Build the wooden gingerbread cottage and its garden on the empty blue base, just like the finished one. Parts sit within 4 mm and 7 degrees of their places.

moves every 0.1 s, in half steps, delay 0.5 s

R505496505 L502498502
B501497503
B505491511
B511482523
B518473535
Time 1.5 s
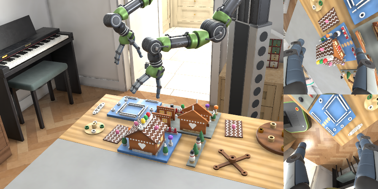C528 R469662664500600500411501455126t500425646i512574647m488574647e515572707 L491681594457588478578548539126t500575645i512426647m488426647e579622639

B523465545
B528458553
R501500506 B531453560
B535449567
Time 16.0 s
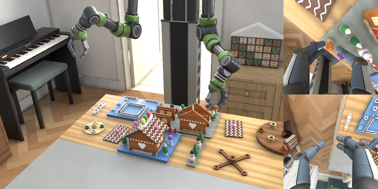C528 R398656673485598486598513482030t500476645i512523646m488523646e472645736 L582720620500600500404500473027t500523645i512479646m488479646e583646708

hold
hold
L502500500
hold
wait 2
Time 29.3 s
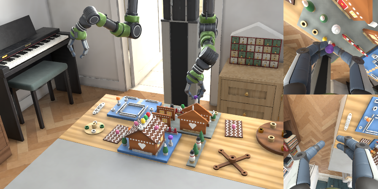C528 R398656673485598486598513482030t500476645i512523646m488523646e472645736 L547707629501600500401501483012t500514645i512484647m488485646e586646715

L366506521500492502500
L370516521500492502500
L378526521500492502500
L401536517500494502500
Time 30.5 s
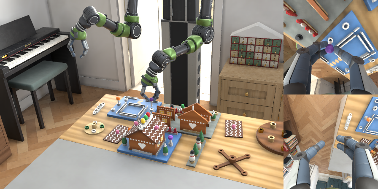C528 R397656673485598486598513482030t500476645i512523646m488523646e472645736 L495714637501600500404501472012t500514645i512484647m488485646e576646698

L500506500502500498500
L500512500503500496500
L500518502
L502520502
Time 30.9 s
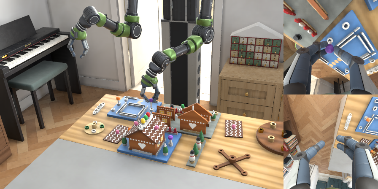C528 R397656673485598486598513482030t500476645i512523646m488523646e472645736 L495714637500600500404501472012t500514645i512485646m488485646e576646698

L502522502
L502522500
hold
L502508500
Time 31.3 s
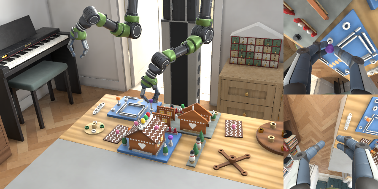C528 R397656673485598486598513482030t500476645i512523646m488523646e472645736 L495716637502600501404502472012t500514645i512485646m488485646e575646697

hold
hold
L502500502t500493498i500507498m500507498
L502498502t500498499i500502499m500502499
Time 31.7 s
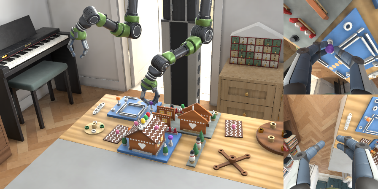C528 R397656673485598486598513482030t500476645i512523646m488523646e472645736 L495720637502600502404503472012t500514645i512485646m488485646e574646697

Lt500501500i500499500m500499500
L502494500t500502500i500498500m500498500
L502480500t500503500i500497500m500497500
L509464497t500504500i500496500m500496500
L532448490t500507500i500493500m500493500
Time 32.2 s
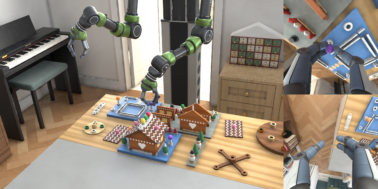C528 R397656673485598486598513482030t500476645i512523646m488523646e472645736 L495720637502600502404503472014t500515645i512484647m488484646e574646697

L560440480i500495500m500495500
L589442469t500504500
L606450462
L617458458t500501500
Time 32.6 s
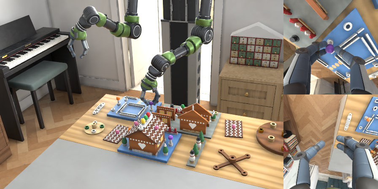C528 R397656673485598486598513482030t500476645i512523646m488523646e472645736 L495717636502600501404502472019t500518645i512481647m488481646e575646697

L622464457
L623470457498500500500
L623474457
L625480457
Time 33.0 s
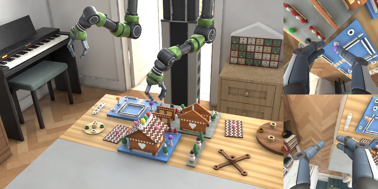C528 R397656673485598486598513482030t500476645i512523646m488523646e472645736 L508708632502600501404502472030t500524645i512477647m488477646e580646701

L626482455500500500500
L626486455
L626490455500500500500
L626494455498500500500
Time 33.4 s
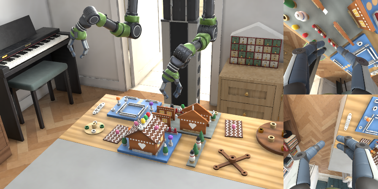C528 R398656673485598486598513482030t500476645i512523646m488523646e472645736 L528702624501600501404501472031t500524645i512477647m488477646e584647706

L624500455
L617510458
L606520462
L578530473
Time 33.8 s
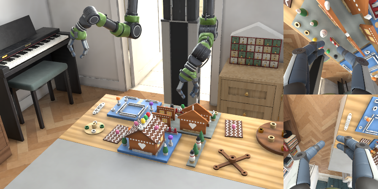C528 R398656673485598486598513482030t500476645i512523646m488523646e472645736 L552700615500600501404501472031t500525645i512477647m488477646e584647706

L548534484500500500500
L521526494
L508514499
hold
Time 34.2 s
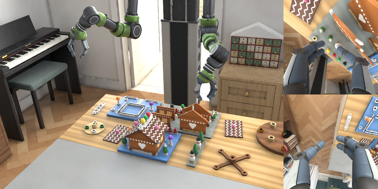C528 R398656673485598486598513482030t500476645i512523646m488523646e472645736 L570701609500600500404500472031t500525645i512477647m488477646e584646700

hold
hold
R502504502 L500504502
R502516502e498518498 L500516502e500518500
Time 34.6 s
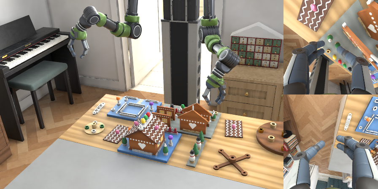C528 R398656673485598486598513482030t500476645i512523646m488523646e472645736 L576706607500600501404500472031t500525645i512477647m488477646e584646697

R502532502e498534498 L500532502e500536500
R500542502e496546497 L502542502e500548500
R500536502e498540498 L502536502e500542500
R500522502e498524498 L502522502e500526500
hold
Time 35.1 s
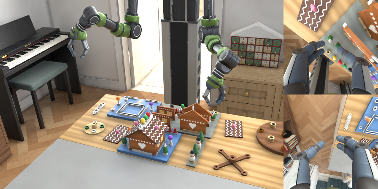C528 R398657673485598486598513482030t500476645i512523646m488523646e472645737 L576707607500600500404500472031t500525645i512477647m488477646e584647697

hold
L500500502
hold
hold
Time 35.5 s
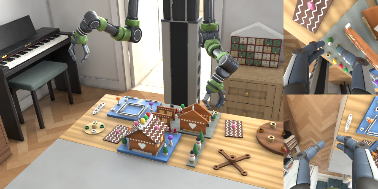C528 R398664673485598486598513482030t500476645i512523646m488523646e472652736 L576713607500600500404500472031t500525645i512477647m488477646e584654697

hold
L500512500
L500528500498502500500
L500548500
L500558502
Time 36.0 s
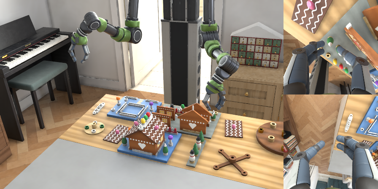C528 R398664673485598486598513482030t500476645i512523646m488523646e472653736 L576714607500600500404500472031t500525645i512477647m488477646e584654697

L500556502
L500544502
L500526502
hold
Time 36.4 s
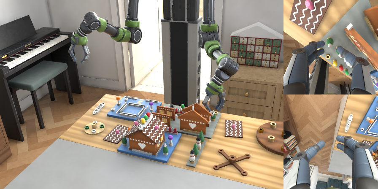C528 R398664673485598486598513482030t500476645i512523646m488523646e472653736 L576718607500600500404500473031t500525645i512477647m488477646e584654697

hold
L502500502
hold
hold
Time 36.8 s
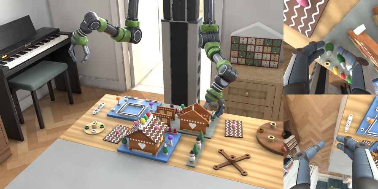C528 R398664673485598486598513482030t500476645i512523646m488523646e472653736 L576726607500600500404500473031t500525645i512477647m488477646e584654696

Lt500495500i500505500m500505500
hold
Lt500495500i500505500m500505500
Lt500495500i500505500m500505500
Lt500495500i500505500m500505500
Lt500499500i500505500m500502500
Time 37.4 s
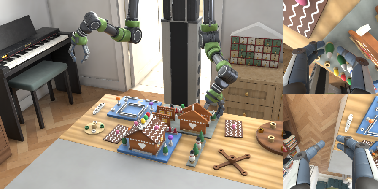C528 R398664673485598486598513482030t500476645i512523646m488523646e472653736 L576727607500600500404500473029t500524645i512477647m488477646e584654696

Lt500497499i500502499m500502499
Lt500493497i500505498m500505498
Lt500489496i500508497m500508497
Lt500489496i500508497
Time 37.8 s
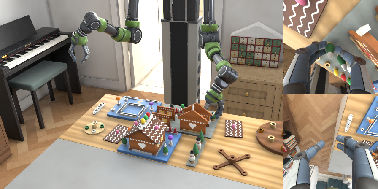C528 R398664673485598486598513482030t500476645i512523646m488523646e472653736 L576727607500600500404500473018t500518646i512483647m488482647e584654696

L500488500i500509497m500509497
L500470500
L500440502
L498408502
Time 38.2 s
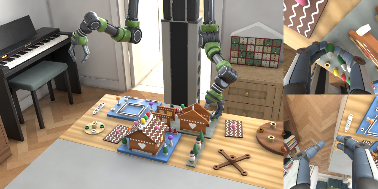C528 R398664673485598486598513482030t500476645i512523646m488523646e472653736 L576727607500600500404500473016t500517645i512483647m488483646e584654696

L482388507
L457384513
L425398523
L399420529
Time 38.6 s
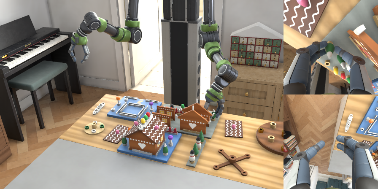C528 R398664673485598486598513482030t500476645i512523646m488523646e472653736 L576721607500600499404500473016t500517645i512484647m488483646e584654697

L380444533
L370462536
L365476537
L363486539
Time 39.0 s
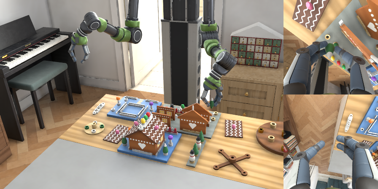C528 R398664673485598486598513482030t500476645i512523646m488523646e472653736 L567702609501600499404500473016t500517645i512484647m488483646e584654699

L361494538
L361500538
L363506539
L363510539
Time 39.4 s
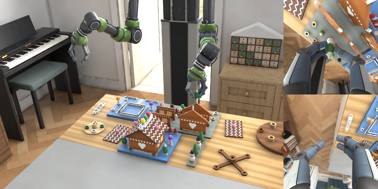C528 R398664673485598486598513482030t500476645i512523646m488523646e472653736 L548696613501600499404501473016t500517645i512484647m488483646e583654702

L363512537
L363516537
L363518537
L365520539
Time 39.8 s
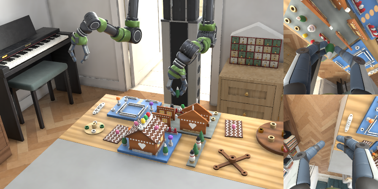C528 R398664673485598486598513482030t500476645i512523646m488523646e472653736 L522696620501600500404501473016t500517645i512484647m488483646e581654700

L365522539
L365526537
L365528537
L368532535
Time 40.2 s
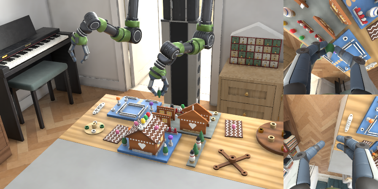C528 R397664673485598486598513482030t500476645i512523646m488523646e472653736 L501699626501600500404501473016t500517645i512484647m488483646e574653695

L370534536
L370538536
L374544534
L382548534
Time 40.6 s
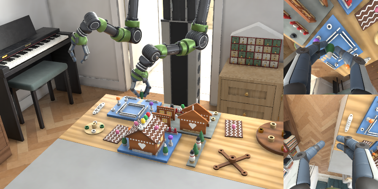C528 R397664673485598486598513482030t500476645i512523646m488523646e472653736 L477703632501600500404501473016t500517645i512484647m488483646e563651689

L404552527
L434550519
L466540510
L487522504
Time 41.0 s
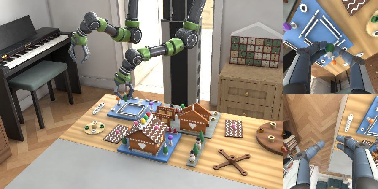C528 R397664673485598486598513482030t500476645i512523646m488523646e472653736 L455710638501600500404501473016t500517645i512484647m488483646e546644684

hold
hold
hold
hold
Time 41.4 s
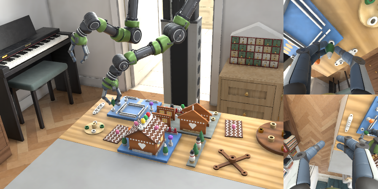C528 R397664673485598486598513482030t500476645i512523646m488523646e472653736 L441719641501600500404501473016t500517645i512484647m488483646e532635681

hold
hold
L506498501
hold
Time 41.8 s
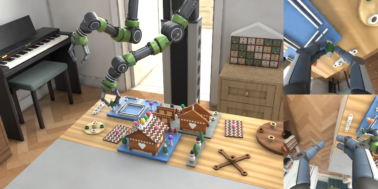C528 R397664673485598486598513482030t500476645i512523646m488523646e472653736 L440720641500600500404500473016t500517645i512484647m488483646e531634681

hold
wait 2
L503502505
L503506505498500498500
L503514505
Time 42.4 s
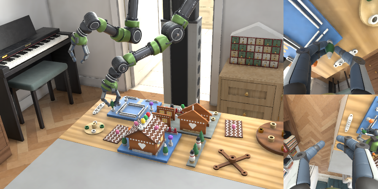C528 R397664673485598486598513482030t500476645i512523646m488523646e472653736 L441720641500600500404500473016t500517645i512484647m488483646e532635681

L504518503
L504520503
L504520503
L504514501
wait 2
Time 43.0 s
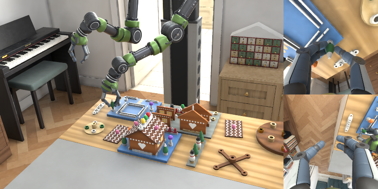C528 R397664673485598486598513482030t500476645i512523646m488523646e472653736 L441722642501600499404501473016t500517645i512484647m488483646e530634681

hold
L502498502t500493498i500507497m500506498
L502496502t500498499i500502499m500502499
Lt500501500i500499500m500499500
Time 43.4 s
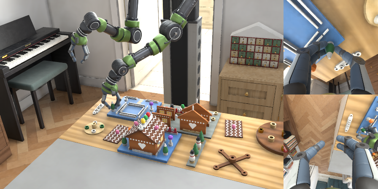C528 R397664673485598486598513482030t500476645i512523646m488523646e472653736 L441725642501600499404501473016t500517645i512484647m488484646e529632680

L502492500t500502500i500498500m500498500
L504478501t500503500i500497500m500497500
L504458501t500504500i500496500m500496500
L510430500t500505500i500495500m500495500
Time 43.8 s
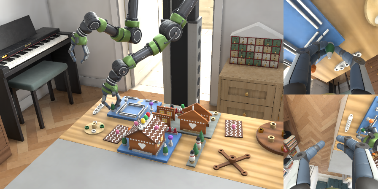C528 R397664673485598486598513482030t500476645i512523646m488523646e472653736 L441725642501600499404501473016t500517645i512483647m488483646e529632680

L525412496
L555410487
L589422481
L614442476
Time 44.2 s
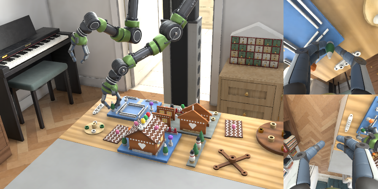C528 R397664673485598486598513482030t500476645i512523646m488523646e472653736 L441722642501600499404501473023t500521645i512480647m488480647e530634681

L627458472500500500500
L632470469
L634478469
L634484469502500500500
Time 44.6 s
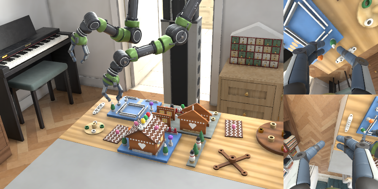C528 R397664673485598486598513482030t500476645i512523646m488523646e472653736 L448708640501600499404501473030t500524645i512477647m488477647e542642684

L634490469
L634494469
L634496469
L633498471
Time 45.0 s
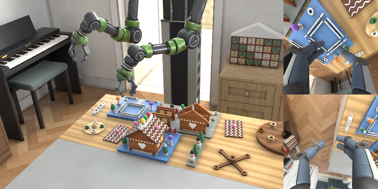C528 R397664673485598486598513482030t500476645i512523646m488523646e472653736 L472702634500600499404500473030t500524645i512477647m488476647e558649688

L633500471
L633502471
L632504469
L632506469500498500500
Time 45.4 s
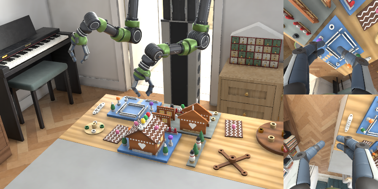C528 R397664673485598486598513482030t500476645i512523646m488523646e472653736 L495701629500600500404500473031t500524645i512477647m488476647e572653694

L632510469
L631512471
L633516471
L631518471
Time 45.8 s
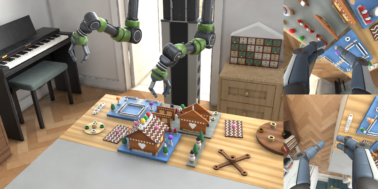C528 R397664673485598486598513482030t500476645i512523646m488523646e472653736 L514701624500600500404500473031t500524645i512477647m488476647e580654700

L629524470
L623530471
L610536475
L582540482
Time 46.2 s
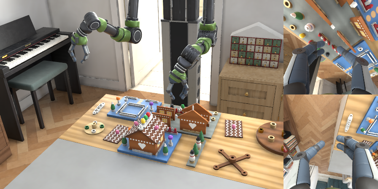C528 R398664673485598486598513482030t500476645i512523646m488523646e472653736 L537703619499600500404499472031t500524645i512477647m488476647e583654705

L552540491
L525528496
hold
hold
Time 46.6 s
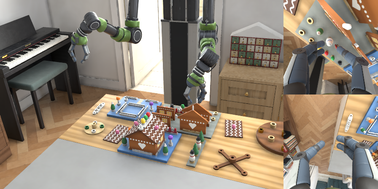C528 R398664673485598486598513482030t500476645i512523646m488523646e472653736 L558708613499600500404499472031t500524645i512477647m488476647e584654705

L500500502500500500500
hold
hold
L502512500
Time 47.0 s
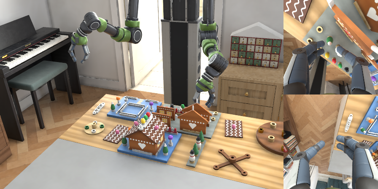C528 R398664673485598486598513482030t500476645i512523646m488523646e472653736 L564713612500600500404500472031t500524645i512477647m488476647e584654703

L502528500
L500548500
L500560500
L500558502
L502546502
L502526502500500500500
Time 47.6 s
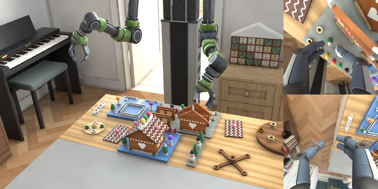C528 R398664673485598486598513482030t500476645i512523646m488523646e472653736 L564715612500600500404500472031t500524645i512477647m488476647e584654703

L502512502
hold
hold
hold
